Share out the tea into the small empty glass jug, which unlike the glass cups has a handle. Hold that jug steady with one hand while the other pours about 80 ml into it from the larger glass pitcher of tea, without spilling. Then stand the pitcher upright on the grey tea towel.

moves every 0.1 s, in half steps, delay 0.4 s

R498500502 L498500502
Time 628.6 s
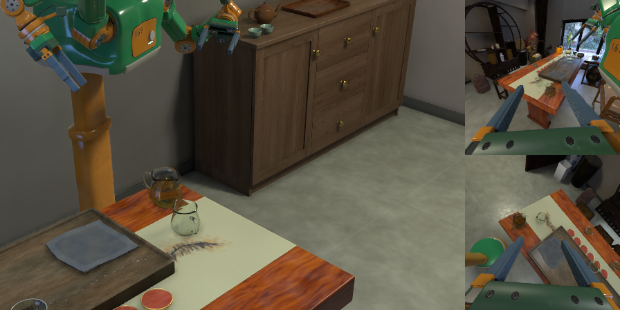C528 R416660626562577485503479402080e421598658 L492669725480520404402490518080e466686798

hold
R494500500498500504500
R490502495493498508500e512506497
R484502493489498513500e521510493
R479502488487496519500e529514490
R473502486482494527500e535518490
R467500482480490535500e541524489
R463496479477486541500e547530487
R459492477475482546500e551538486
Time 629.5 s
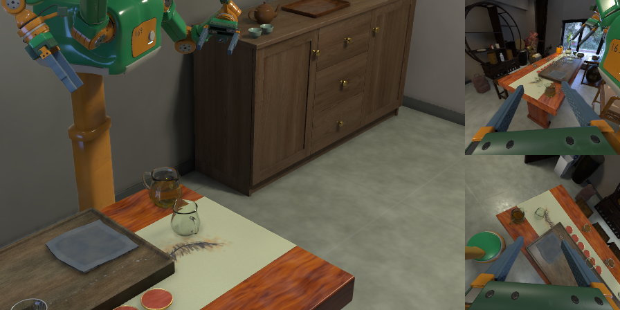C528 R413660625556581481505474404080e423599658 L492669725480520404402490518080e466686798

R458486475472478554500e553548486
R460478473474472562500e555556486
R464468469475464568500e555566486
R470460466477458577500e553574490
R482454465478452583500e549584493
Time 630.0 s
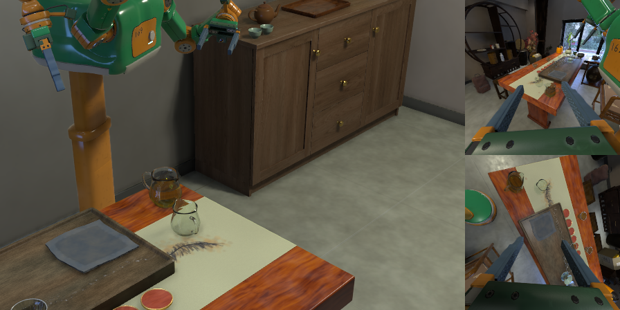C528 R403658618523591467533460414080e437608654 L492669725480520404402490518080e466686798

R497450464484444587500e542592495
R513450463490440591500e532598498
R533452462497436598500e526608504
R553460462503432600500e515612509
R571472463509430603500e501608512
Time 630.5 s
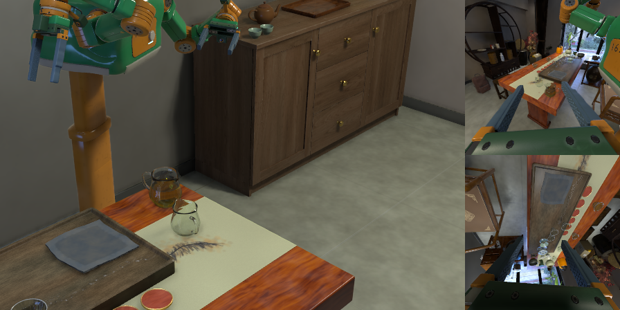C528 R397647609476582448583490445080e450629651 L492669725480520404402490518080e466686798

R586490468515428603500e493608520
R598510475521428604500e482604523
R606530481525430604500e472600526
R613552486527430602500e464594532
R619576492531426600500e457584535
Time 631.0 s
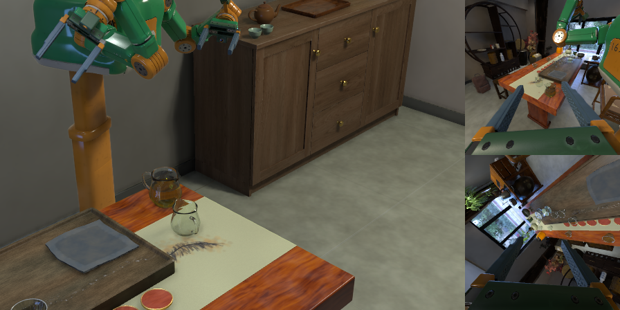C528 R413638599452548427570572501080e453657654 L492669725480521404402490518080e466686798

R622598499535422599500e451576535
R622622507537420597500e448566532
R615642520540420591500e448554532
R602656535542420583500e448544530
R585660548543424573500
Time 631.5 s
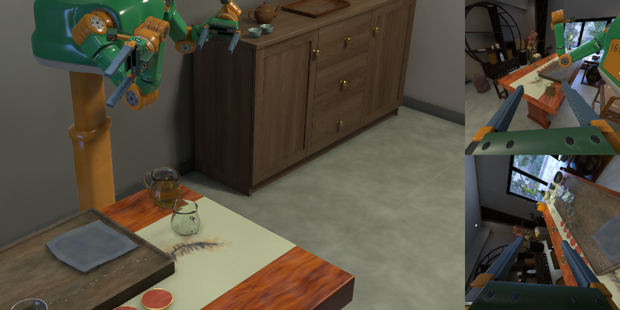C528 R444654596471530409469587539080e443681662 L492669725480520404402490518080e466686798

R564654559540430561500 L498500500
R544640565537438551500
R526616562533450540500
R512590553526462530500
R505562538519474519500
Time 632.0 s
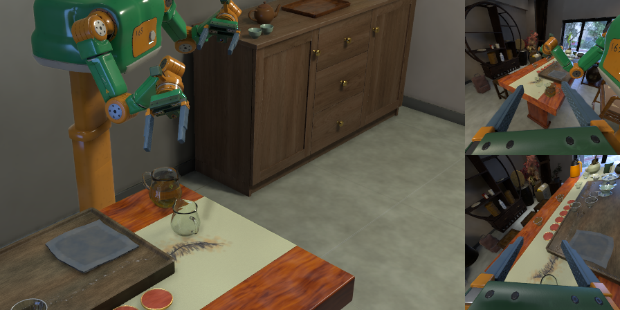C528 R468690604501550413406530516080e432692669 L492669725480520404402490518080e466686798

R502536524513484509500
R499514510
hold
R498498500500500500500
hold
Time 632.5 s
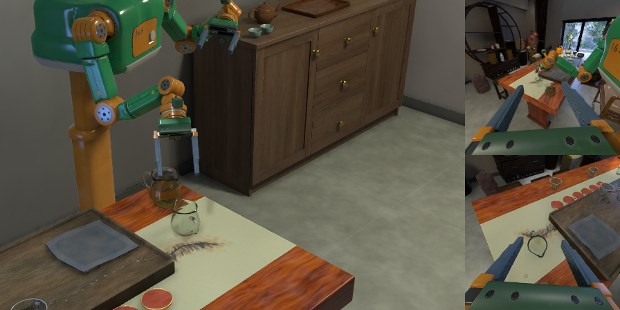C528 R473715617512569429401500483080e423696673 L492669725480520404402490518080e466686798

R498502498
R498510498
R498520496500496500500
R500532494500484500500
R505542490500474500500
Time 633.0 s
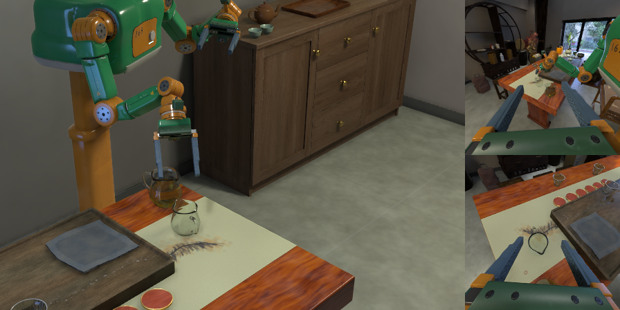C528 R473716618513571430402500482080e422696673 L492669725480520404402490518080e466686798

R507548488500468500500
R507550486500468498500
R509548483502470498500
R511546481502472500500
R511538481500484500500
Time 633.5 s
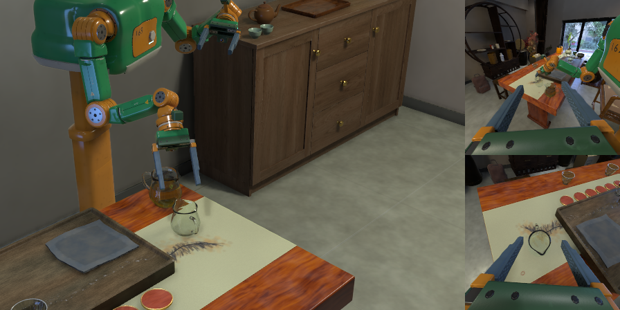C528 R475725616523571433406499466080e414697672 L492669725480520404402490518080e466686798

R509530483
R507520486
R505512490500498500500
R502506496
hold
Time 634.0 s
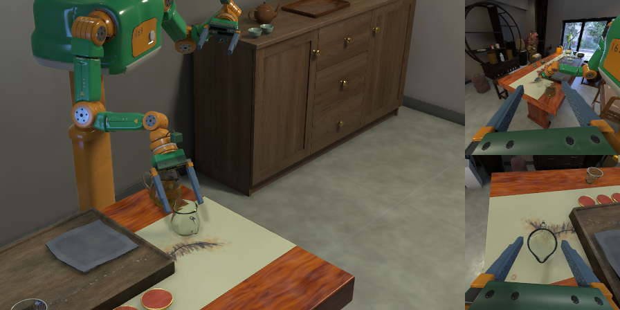C528 R477735611535571439413500450080e409696667 L492669725480520404402490518080e466686798

R498500500
R498500500500500498460
R498500500500500500460
R500500500500500500460e506502506
R500500500500500500490
R498500500500500500490
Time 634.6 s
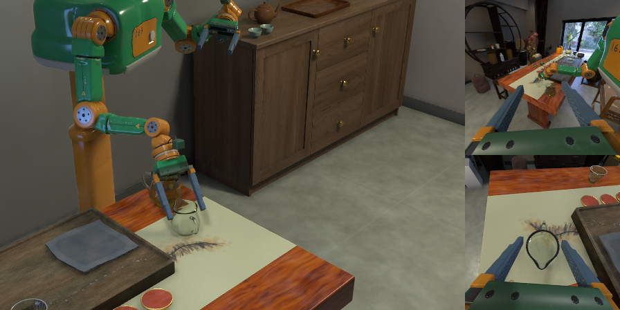C528 R478738610536571439414500449080e410695666 L492669725480520404402490518080e466686798

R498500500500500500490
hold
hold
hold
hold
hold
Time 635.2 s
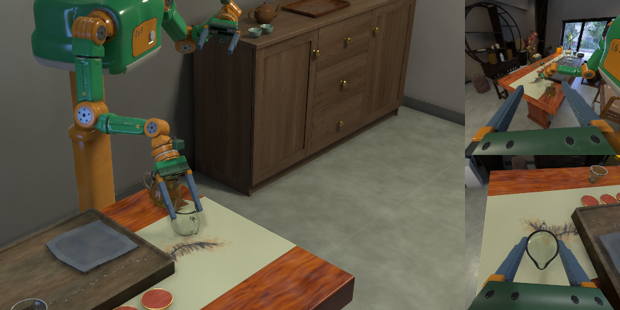C528 R479738609536571439414500449062e411695667 L492669725480520404402490518080e466686798

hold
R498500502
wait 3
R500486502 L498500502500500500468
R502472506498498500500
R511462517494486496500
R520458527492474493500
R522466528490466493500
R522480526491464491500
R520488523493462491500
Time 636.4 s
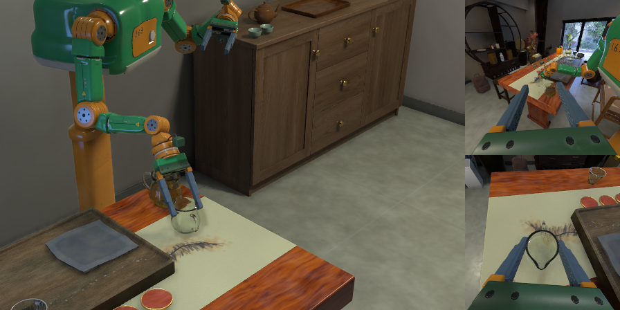C528 R479734610537570439415500448063e409695667 L492669725480520404402490518048e466686798

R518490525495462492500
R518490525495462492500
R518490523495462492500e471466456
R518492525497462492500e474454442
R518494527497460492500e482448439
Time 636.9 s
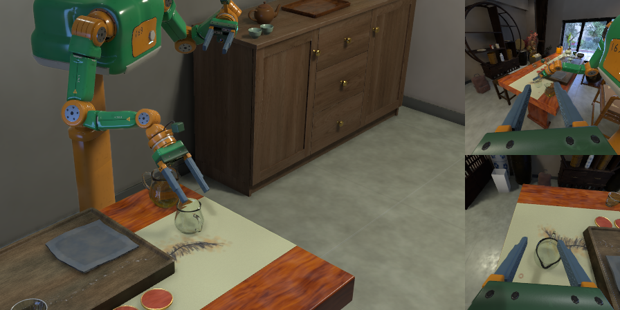C528 R485728618559563449435500424062e400692662 L492669725480520404402490518048e466686798

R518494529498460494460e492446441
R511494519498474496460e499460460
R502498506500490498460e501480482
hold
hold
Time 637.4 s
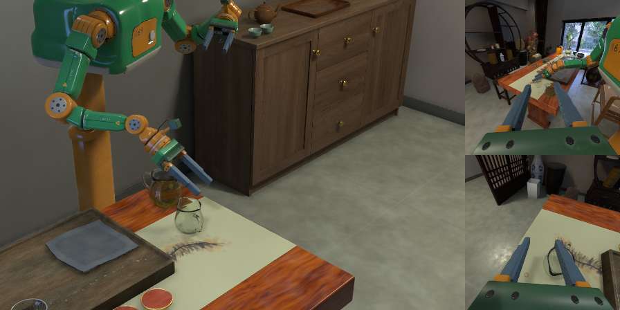C528 R490726624576557468462500408052e395684651 L492669725480520404402490518048e466686798

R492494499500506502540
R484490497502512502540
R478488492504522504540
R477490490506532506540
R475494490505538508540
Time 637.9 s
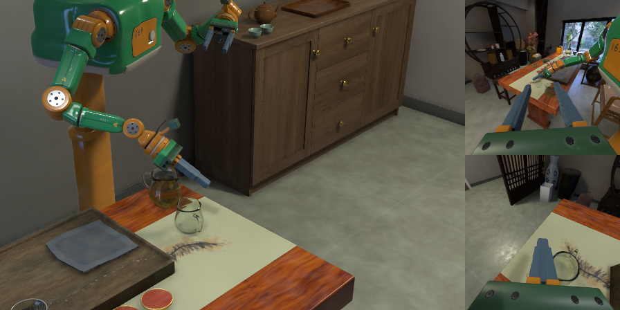C528 R491726626580555477473500404000e395679646 L492669725480520404402490518048e466686798

R473498490505540508500
R473502490507540509500
R473506490507540509500
R472510492505540508500
R472514494505538508500
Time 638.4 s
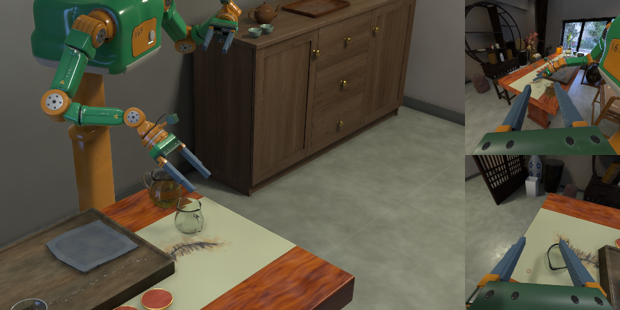C528 R486723624569561461449502414080e394685653 L492669725480520404402490518048e466686798

R474516494505534508500e532524530
R478516494505530508500
R484512497504518504500
R490508499
R494504500500502500500
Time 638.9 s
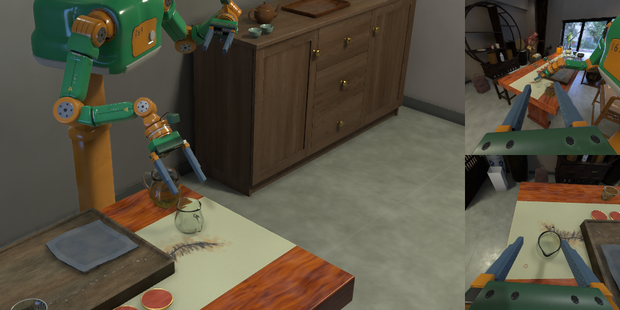C528 R479725621549568445424501435080e400690659 L492669725480520404402490518048e466686798

R496502500
hold
hold
R502506494
R505514486
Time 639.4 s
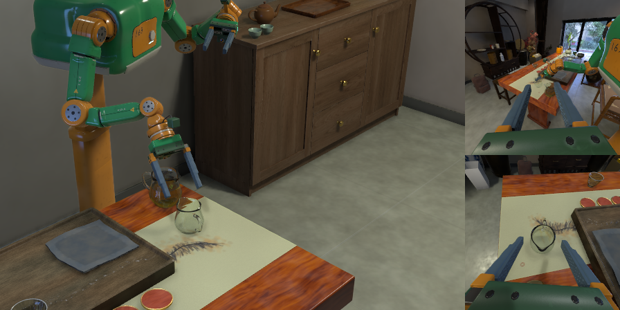C528 R476728620538571440416500446080e403693662 L492669725480520404402490518048e466686798

R510524479500504500500
R514532473500506500500
R514532473500506500500
R512526477
R509518485
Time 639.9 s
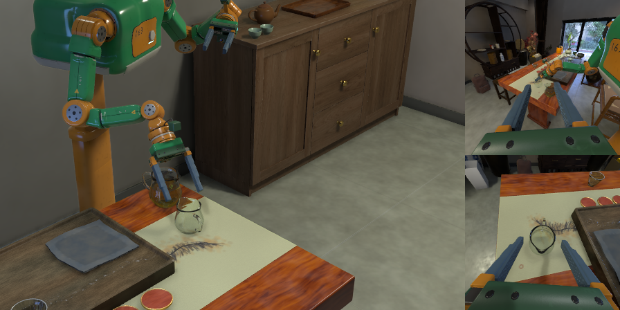C528 R477731618537571440415500447080e405693662 L492669725480520404402490518048e466686798

R505512490
R500506496
hold
hold
R498500500500500500460
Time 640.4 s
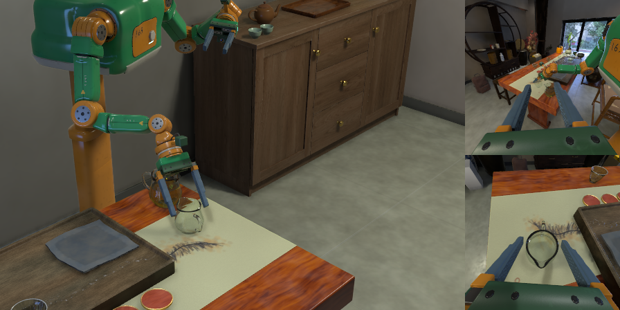C528 R480738612535571439414500450080e410693661 L492669725480520404402490518048e466686798

R500500500500500500460
R500500500500500500460
R498500500500500500490
R498500500500500500490
R498500500498500500490
hold
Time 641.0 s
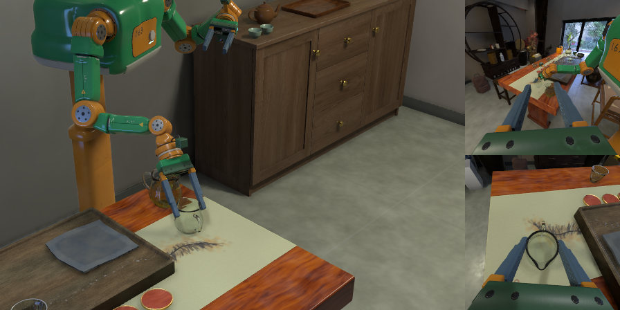C528 R481738612535571439414500450062e410693661 L492669725480520404402490518048e466686798

hold
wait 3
R500486502
R504472506500498498500
R511460515496486496500
R518458523490474493500
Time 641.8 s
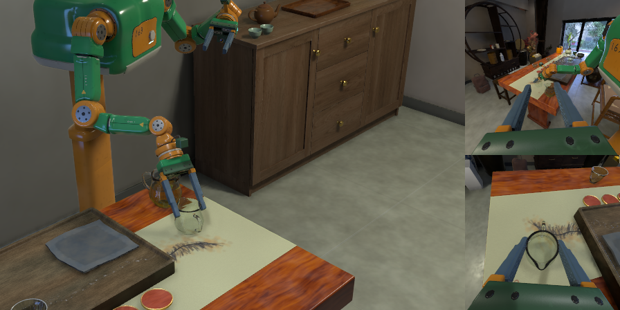C528 R481738612535571439414500450062e410693661 L492669725480520404402490518048e466686798

R522466528490466493500
R520476527490462493500
R518484525493462491500
R518490523493462491500e469484482
R518490523495462492500e473480480
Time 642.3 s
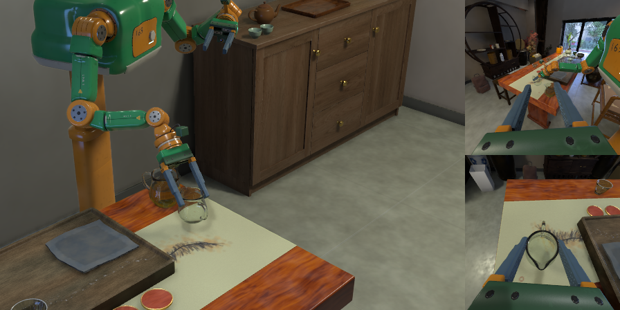C528 R484729616547567442423500437062e406691658 L492669725480520404402490518048e466686798

R516490523495462492500
R516492525495462492500
R516492527496462494500
R516492529498462494500
R514492531498460496500
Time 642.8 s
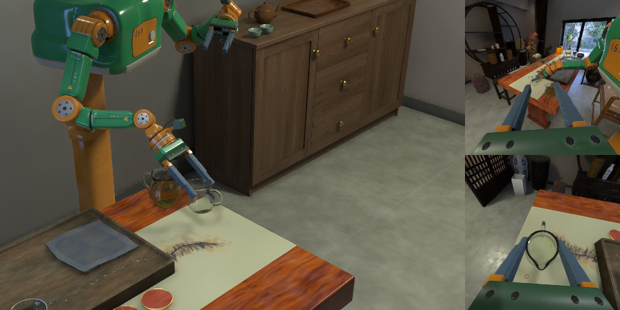C528 R489727622568560457446500416062e399687654 L492669725480520404402490518048e466686798

R512492533498460496500
R510492533498460498500
R506492528500466500500
R502494524500470502500
R500494524500474502500
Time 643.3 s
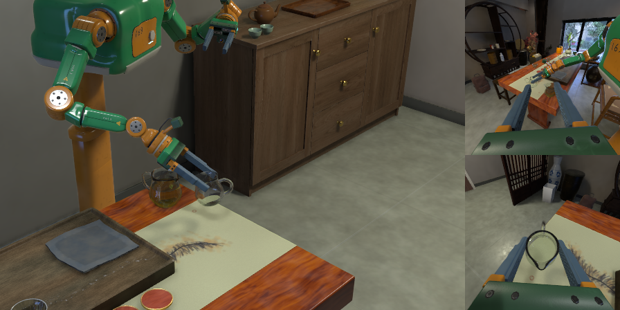C528 R494725630583555486483500401062e397675643 L492669725480520404402490518048e466686798

R500494522498476502500 L498500500
R499496520498478502500 L498502498
R497496518498478502500 L500504498
R496496522500476504500 L501510490
R496496528498470506500e534470494 L504522468504502496500
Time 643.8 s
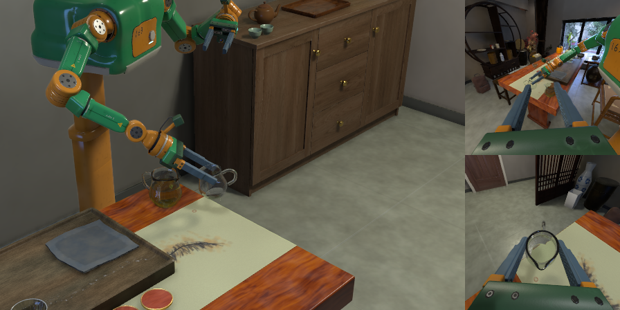C528 R495724637583555508509500400062e404661634 L492669725480520404402490518048e466686798

R494496532497464508500e536474497 L508538448511508493500
R492498532497460508500e538482499 L511554433519514489500
R492496532495460508500e536486501 L513564425527516486500
R492496532496462506500e532494502 L511568423531518482500
R490494531496462506500e528498504 L507570428531518480500
